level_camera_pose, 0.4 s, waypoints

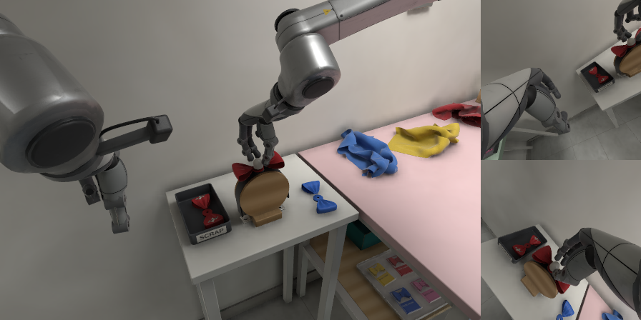R 15 350 526, 1 100 1, -67 0 74, 17, tips 16 34 134, 26 68 135, 7 66 135, -11 43 71. L -190 283 307, 0 100 0, 42 0 -91, 19, tips 16 -26 122, 17 -75 123, 7 -47 80, -11 -43 71. Base. Camera 520, -4 56 83, 100 7 0
R504588381501600501433500574017t500500500i500500500m500500500r500500500 L452571327500600500542500409019t500500500i500500500m500500500r500500500 B500500500

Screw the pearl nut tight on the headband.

R503588381500600501431500573008t500504500i500495500m500492500r500500499
